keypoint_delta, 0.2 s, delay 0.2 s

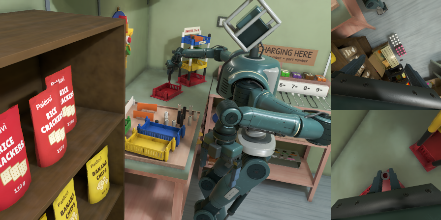R 76 630 2020, -25 85 47, 88 0 47, 19. L 198 536 710, -1 100 0, 64 1 -77, 110. Base. Camera 1580, 3 42 91, 100 -7 0

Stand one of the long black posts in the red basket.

R500504500510500506489500494 L500500500 B500500500
